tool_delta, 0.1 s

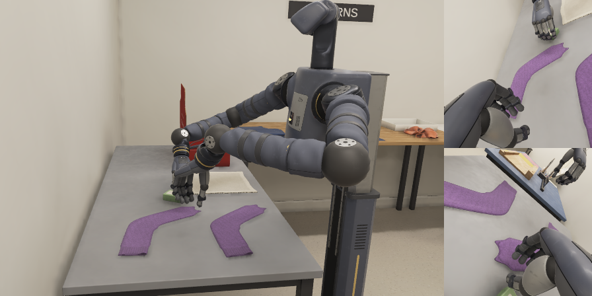R -114 533 1375, 2 99 -13, 18 -13 -98, 24, tips 15 27 124, 21 66 125, 4 66 125, -12 67 122, -28 69 109. L -63 415 1015, 0 100 0, 70 0 -71, 24, tips 15 -27 124, 21 -66 125, 4 -66 125, -12 -67 122, -28 -69 109. Base. Camera 586, 1 25 97, 100 -3 0

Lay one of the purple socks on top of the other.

R499528502504502479499t500500500i500500500m500500500l500500500 L500500500500500500499t500500500i500500500m500500500r500500500l500500500 B500500500
